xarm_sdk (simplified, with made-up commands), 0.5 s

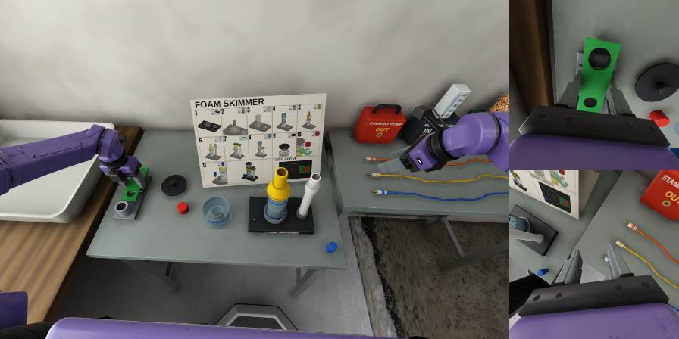R 526 -345 205, 35 31 -88, 68 -73 2, 48. L 528 439 34, 0 0 -100, 0 -100 0, 47. Base. Head 3 53. Camera 124 4 689, 59 3 -80, 5 -100 0
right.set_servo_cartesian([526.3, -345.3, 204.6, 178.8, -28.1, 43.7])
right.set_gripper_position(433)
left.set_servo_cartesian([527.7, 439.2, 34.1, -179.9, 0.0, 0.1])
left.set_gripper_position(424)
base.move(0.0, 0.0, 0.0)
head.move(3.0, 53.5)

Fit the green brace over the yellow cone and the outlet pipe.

left.set_servo_cartesian([526.3, 416.3, 64.3, -179.9, 0.0, 1.0])
left.set_gripper_position(347)
base.move(0.1, 0.0, 0.0)
